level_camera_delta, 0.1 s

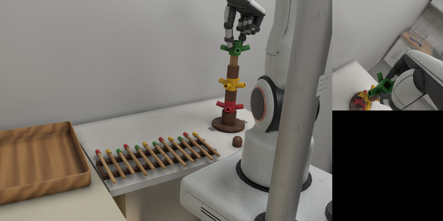R 249 292 1268, -4 100 6, 72 -1 69, 21, tips 21 36 176, 21 93 178, 9 64 89, -14 60 80, -31 59 72. Base. Camera 617, 1 40 92, 100 -2 0

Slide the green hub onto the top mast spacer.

R500505500500500500485t502520495i503479494m500500500r500500499l501500501 B500500500
